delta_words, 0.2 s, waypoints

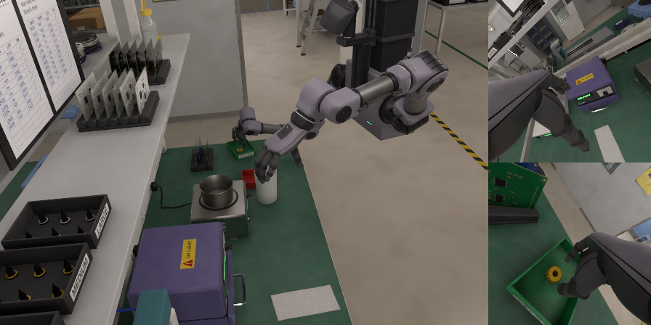R -107 1039 1845, 9 100 1, -54 4 84, 28, tips 15 17 125, 23 76 126, 5 44 74, -11 40 66, -27 38 59. L 45 601 914, 0 100 0, 96 0 29, 96, tips 15 12 123, 26 -105 124, 5 -106 125, -16 -106 122, -40 -102 103. Base. Camera 1083, -5 53 85, 100 9 0

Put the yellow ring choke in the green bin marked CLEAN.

R right 2 up 23 away 1 tipnear 2 cw 1 tipleft 4 open 3t500497500i500501500m500501499r500500500l500501500 L right 0t500500500 B500500500
